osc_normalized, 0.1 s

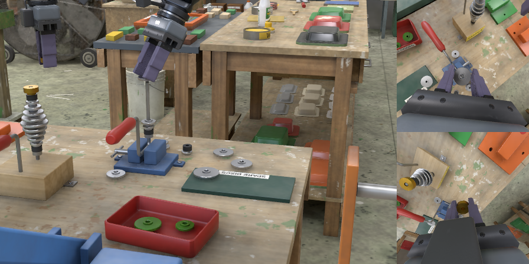R 345 -303 232, 0 0 -100, -73 -68 0, 27. L 319 -85 211, 35 -36 -86, -71 -71 0, 40. Base. Camera 1508 345 513, -91 -24 -33, -25 97 0

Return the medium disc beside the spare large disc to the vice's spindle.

[0.000, 0.000, 0.000, 0.000, 0.000, 0.000, 1.00, 0.000, 0.001, -0.010, 0.000, 0.000, 0.000, 0.99, 0.000, 0.000, 0.000]
